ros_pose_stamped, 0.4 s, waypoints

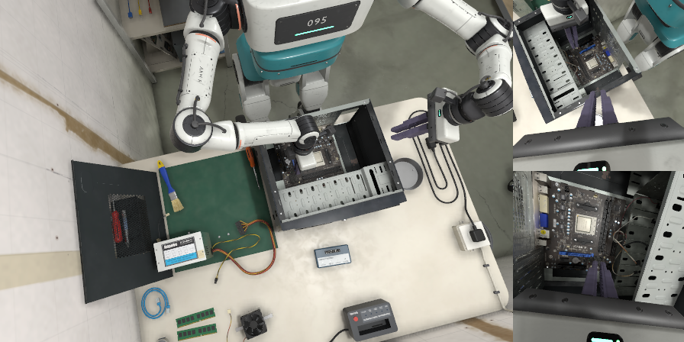R 414 -71 805, 19 0 -98, 98 1 19, 7. L 416 202 981, -13 -35 -93, -94 34 0, 12. Base. Camera 609 -259 1802, -22 5 -97, 24 97 -1
right_pose: {position: {x: 0.4136, y: -0.0712, z: 0.8055}, orientation: {x: 0.701, y: 0.707, z: 0.067, w: 0.067}}
right_gripper: {position: 0.0067}
left_pose: {position: {x: 0.4156, y: 0.2019, z: 0.9811}, orientation: {x: 0.564, y: -0.803, z: 0.110, w: 0.157}}
left_gripper: {position: 0.0123}
base: {forward: 0.0000, left: 0.0000, turn_left: 0.000}

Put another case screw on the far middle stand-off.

right_pose: {position: {x: 0.4166, y: -0.0708, z: 0.7951}, orientation: {x: 0.701, y: 0.707, z: 0.068, w: 0.067}}
right_gripper: {position: 0.0059}
left_pose: {position: {x: 0.4152, y: 0.2012, z: 0.9814}, orientation: {x: 0.564, y: -0.803, z: 0.110, w: 0.156}}
